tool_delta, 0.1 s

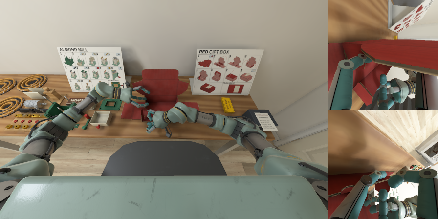R -88 571 298, -67 73 16, -74 -65 -15, 9, tips 0 0 146, 17 9 109, -16 9 109. L -111 513 440, 90 41 14, 31 -83 47, 59, tips 0 39 147, 31 -17 146, -34 -20 147. Base. Head 0 55. Camera 617, 0 82 57, 100 0 0

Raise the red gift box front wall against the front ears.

R472503496501513505501t500500500i500500500m500500500 L503491505501499497522t500500500i521472499m500500500
